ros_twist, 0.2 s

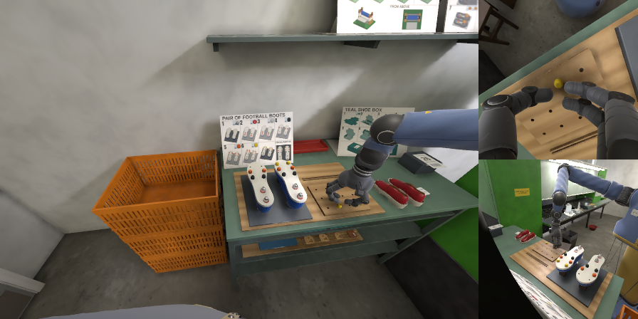R 692 -232 52, 0 0 -100, 8 100 0, 16, tips 0 -20 159, 15 19 160, -15 18 160. Base. Camera 136 25 639, 72 29 -64, 37 -93 -1

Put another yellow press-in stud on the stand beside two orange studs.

twist: {linear: {x: -0.008, y: 0.000, z: -0.087}, angular: {x: 0.00, y: 0.00, z: 0.00}}
gripper: {position: 0.016}
thumb: {thumb_x: 0.000, thumb_y: 0.000, thumb_z: 0.000}
index: {index_x: 0.000, index_y: 0.000, index_z: 0.000}
middle: {middle_x: 0.000, middle_y: 0.000, middle_z: 0.000}
cmd_vel: {linear: {x: 0.000, y: 0.000}, angular: {z: 0.00}}
